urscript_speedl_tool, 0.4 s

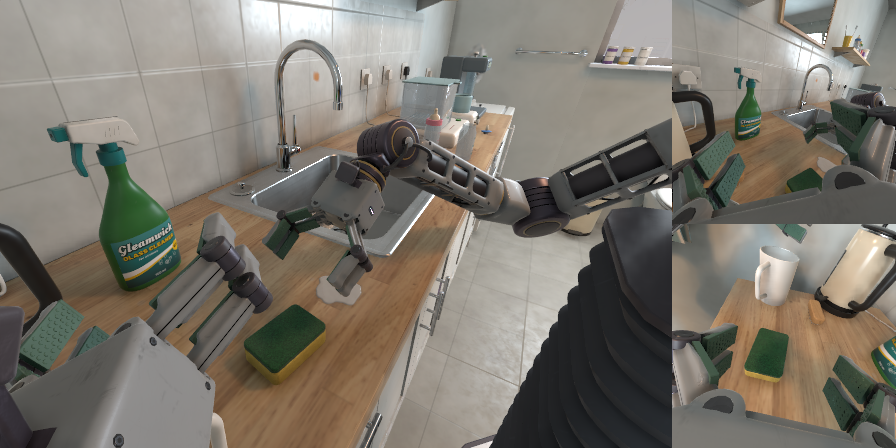R -41 275 343, -54 55 -64, -76 1 65, 112. L -126 158 178, -23 7 97, 87 -44 24, 112. Camera 532, 1 51 86, 100 -2 0

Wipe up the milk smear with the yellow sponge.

speedl(in_tool([0.004, -0.003, 0.016, 0.01, -0.01, -0.01]), a=5) # right
rq_move(0) # right
speedl(in_tool([0.000, 0.001, 0.000, 0.00, 0.00, 0.00]), a=5) # left
rq_move(0) # left
